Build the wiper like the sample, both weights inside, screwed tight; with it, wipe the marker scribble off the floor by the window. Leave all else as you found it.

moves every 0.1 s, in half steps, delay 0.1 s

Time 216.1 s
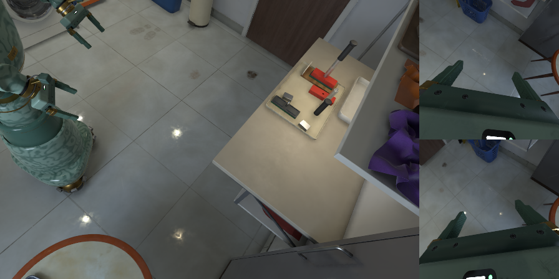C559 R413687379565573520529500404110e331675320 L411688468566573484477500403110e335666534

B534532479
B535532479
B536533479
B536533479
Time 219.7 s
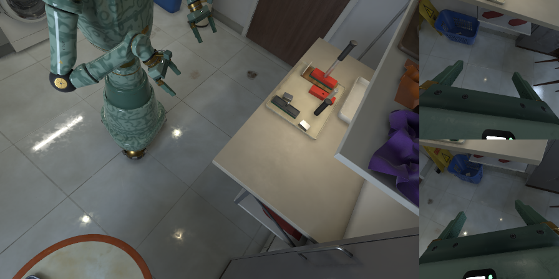C559 R502687418568573492488500401110e403675396 L535688501554573459440500420110e491666591

B528526483
B526524485
B523521487
B519518489
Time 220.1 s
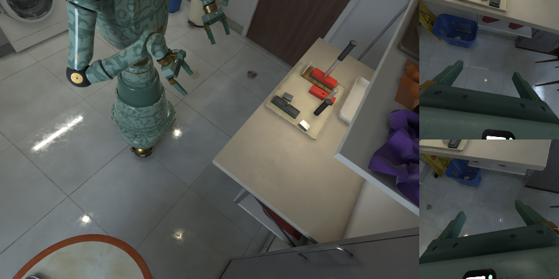C559 R514687420567573489483500401110e413675403 L551688501552573456436500423110e512666594

B516515491
B512512493
B509508495
B505505497
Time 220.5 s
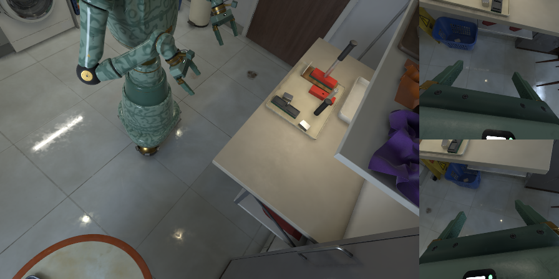C559 R521687421567573487480500402110e420675407 L561688501551573455434500425110e524666595

hold
B503503498
B507506496
B511510493
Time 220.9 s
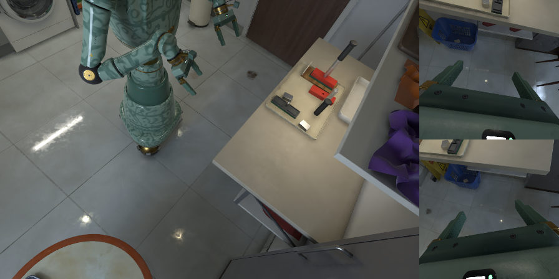C559 R522687421567573486480500402110e422675408 L562687501551573455433500426110e527666595

B514513491
B518517489
B521520487
B524523485
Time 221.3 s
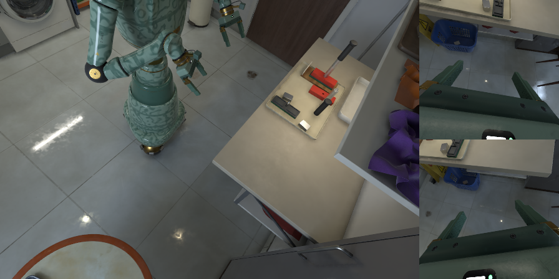C559 R528687422567573484477500403110e427675411 L570687500549573453431500427110e537666595

B527525484
B530527483
B532529481
B533530480
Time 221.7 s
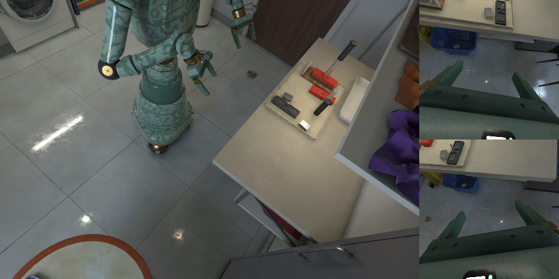C559 R539687422566573481473500404110e438675417 L585687499547573451428500431110e556666595

B534531479
B535532479
B536532479
B535532479
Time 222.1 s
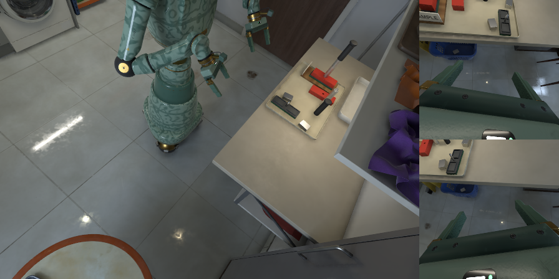C559 R553687422564573477466500406110e452675423 L604687496544573448424500436110e581666594

B535532479
B534531480
B532530481
B530528482
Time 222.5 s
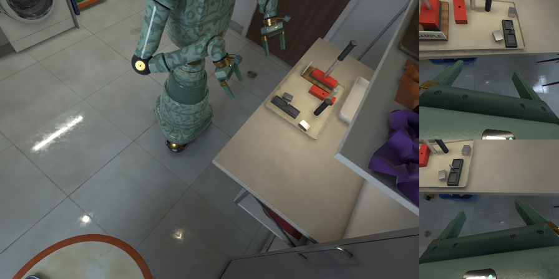C559 R568687421563573473461500408110e467675429 L623688492540573445420500441110e607666591

B528526483
B526524485
B523521486
B520518488
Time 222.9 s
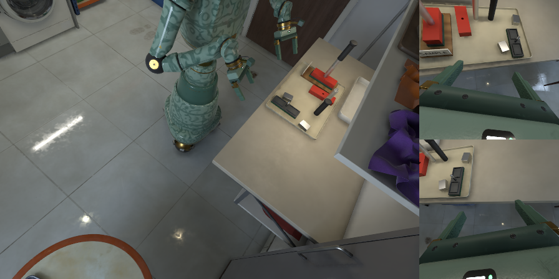C559 R580687420561573470456500410110e479675433 L639688487537573443417500445110e627666587

B516515490
B512512492
B509508495
B505505497
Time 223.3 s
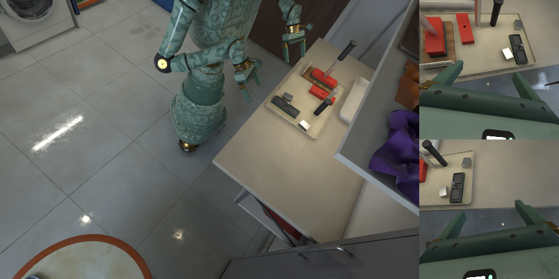C559 R587688419560573468453500412110e486675435 L648688484536573442415500447110e639666585

B503502499
B505502500
B511504500
B518507500
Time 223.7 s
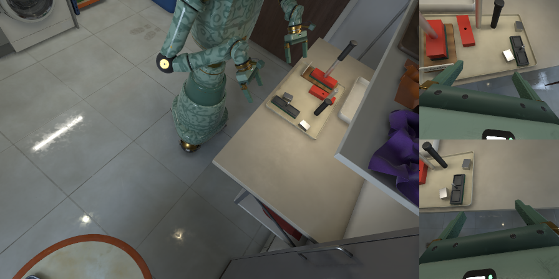C559 R588687418560573468453500412110e488675434 L650687483536573442415500448110e642666584

B524509500
B527510499
B529511499
B530511500
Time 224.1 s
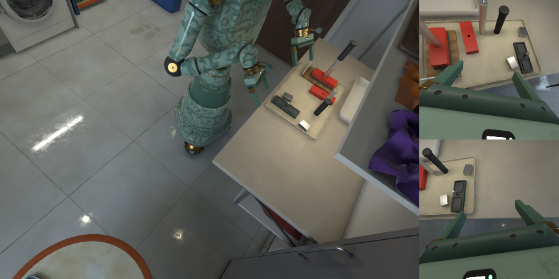C559 R598687414560573468453500412110e498675431 L660688479535573442415500448110e652666580

B529511500
B526510499
B522508499
B516506500
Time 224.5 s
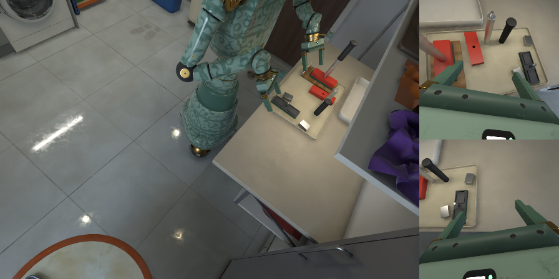C559 R610688409560573468452500412110e510675425 L672688474535574442415500448110e664666574

B509504500
hold
hold
hold
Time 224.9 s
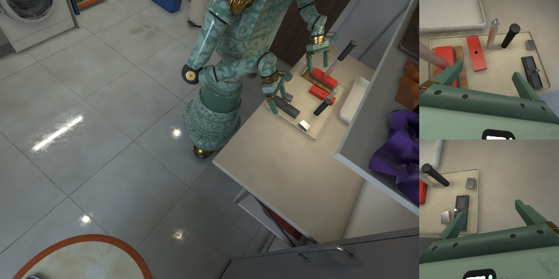C559 R615688407560573468452500412110e514675424 L676688472535573442414500448110e669666572

hold
hold
hold
hold
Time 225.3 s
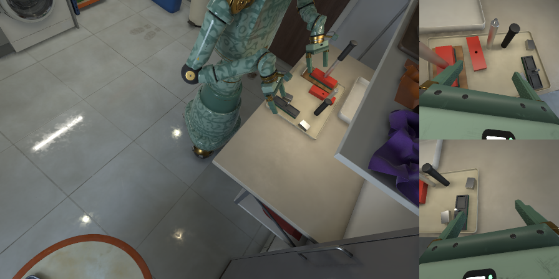C559 R614688407560573468452500412110e514675424 L676688472535573442414500448110e669666572

hold
hold
R530512498502506501460
R561524496503512504460
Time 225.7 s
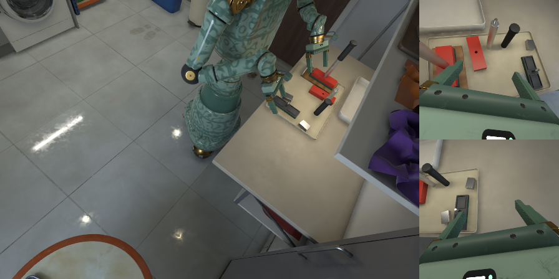C559 R615688407560573467452500412110e514675424 L676688472535573442414500448110e669666572

R581530498503516506460
R585530498504518505472
R585532498504518505500
R586532496506518506500
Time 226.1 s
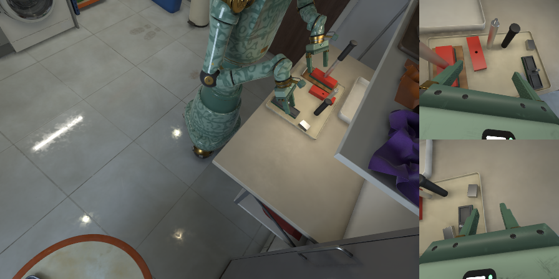C559 R632695406553576463441501419047e534682429 L676688472535573442415500448110e669666572

R588532497506518506500
R585532498504518505500
R578530498503516504500e582484507
R567524497503514504500e572480502
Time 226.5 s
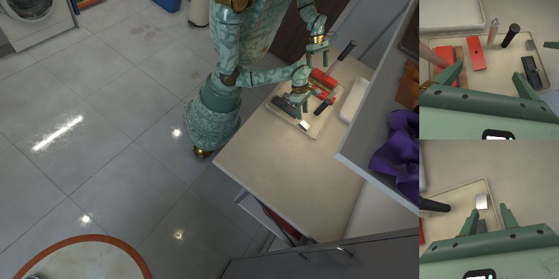C559 R651702405544580459431501427047e556682433 L676688472535573442415500448110e669666572

R548518499503510504500
R530510500502506501500
R513506500503504499500
R505502498
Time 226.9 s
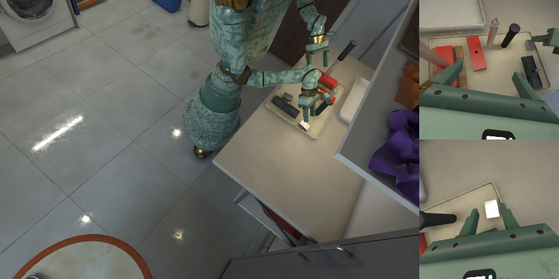C559 R661705405540582458426501432047e568678434 L676688472535573442414500448110e669666572

hold
hold
hold
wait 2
R498528499
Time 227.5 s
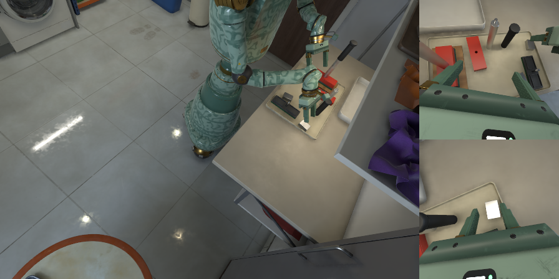C559 R661706405540582458426501433047e569678434 L676688472535573442414500448110e669666572

R498554499
R498550499497500501500
R498532499
R500518500500500500500
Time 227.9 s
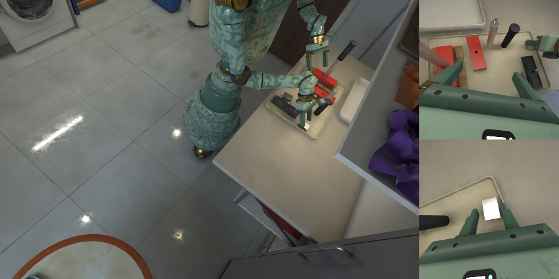C559 R661715405539581457426500433047e568678434 L676688472535573442414500448110e669666572

R500508500
hold
R499500502500500500460
R499500502500500500460
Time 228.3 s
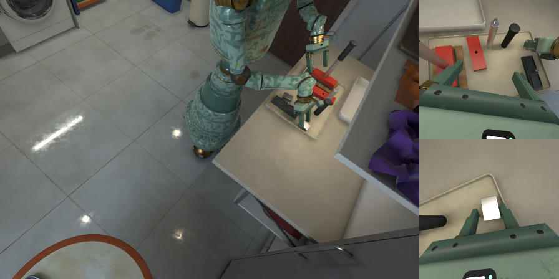C559 R661717405539582457426500433047e567678434 L676688472535573442414500448110e669666572

R500500500500500500460
R500500500
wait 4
R491476513501496503500
R481452531499492506500
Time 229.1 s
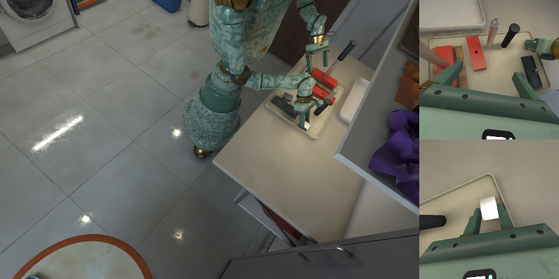C559 R661717405539581457426500433036e567678434 L676688472535573442414500448110e669666572

R467448553497488510500e484512526
R455460571498486512500e479516536
R453468572498484512500e479518543
R460474563498486512500e485514542
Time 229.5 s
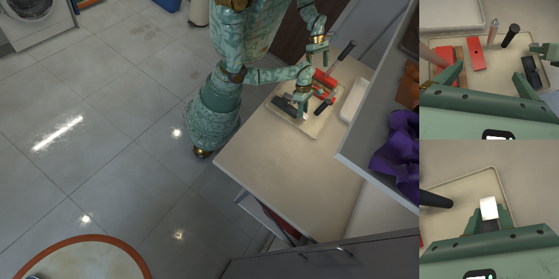C559 R654708415537584460432495427036e564681439 L676688472535573442414500448110e669666572

R473488542498490508500
R486502522499496506500
R494506508
R497502505
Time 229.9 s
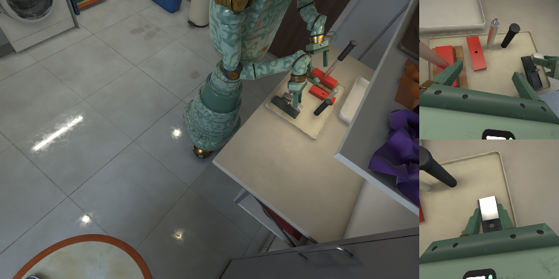C559 R648705425534586462438490422036e561683445 L676688472535573442414500448110e669666572

hold
hold
hold
hold
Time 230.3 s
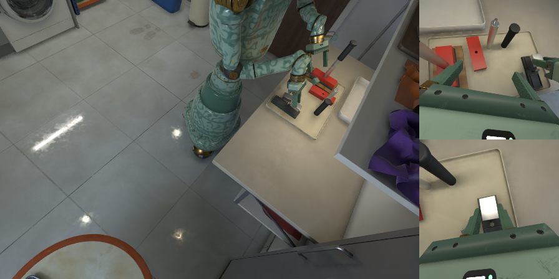C559 R648706425534586462438490422036e561683446 L676688472535573442414500448110e669666572

hold
R498506499498498499500
R498512499
R498514499501498498500
R500514500501498498500
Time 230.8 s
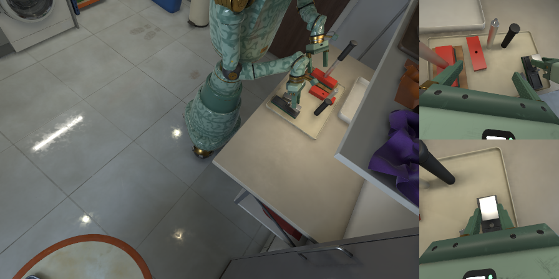C559 R648708425534586461439489422036e560684445 L676688472535573442414500448110e669666572

R499514502
R499514502
R498512499
R500508500
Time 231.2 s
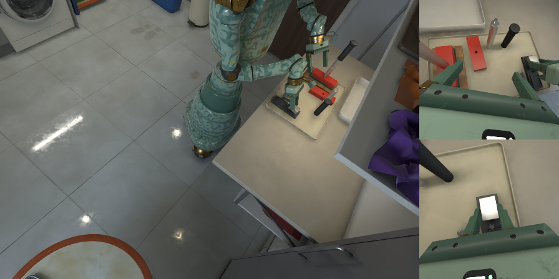C559 R648711425535586462439490421036e559684444 L676688472535573442414500448110e669666572

R504502502
R506500501500500496500
R504502500503500486500
R497506501504500480500
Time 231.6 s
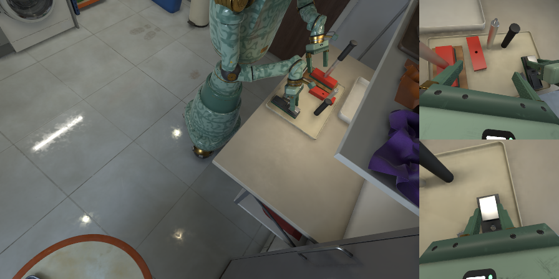C559 R649713425537585462439492421036e558684443 L676688472535573442414500448110e669666572

R496506500504500484500
R496502500502500492500
R497500501500500496500
hold
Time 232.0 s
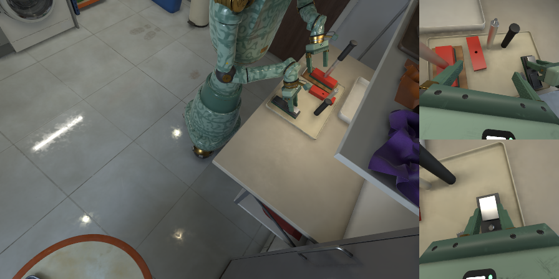C559 R648714425546582464439500421036e553684440 L676688472535573442414500448110e669666572

hold
R500500500
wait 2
R500502500500500500512
hold
